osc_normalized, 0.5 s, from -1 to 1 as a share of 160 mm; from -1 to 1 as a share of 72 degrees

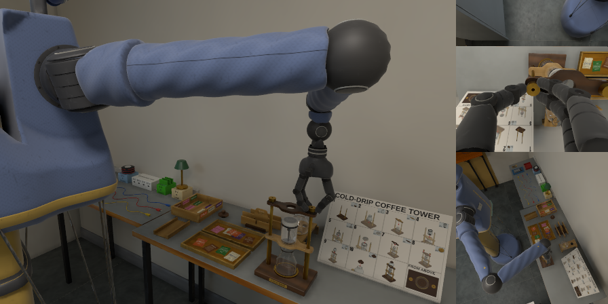R 688 -509 312, 1 -1 -100, -16 99 -1, 17, tips 0 -21 176, 15 18 177, -15 18 178. Base. Camera -183 -968 735, 68 69 -25, 71 -70 2

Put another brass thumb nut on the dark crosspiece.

[-0.010, 0.004, -0.002, 0.006, -0.001, -0.722, 0.97, 0.000, 0.000, 0.000, 0.000, 0.000, 0.000, 0.000, 0.000, 0.000, 0.000, 0.000, 0.000]
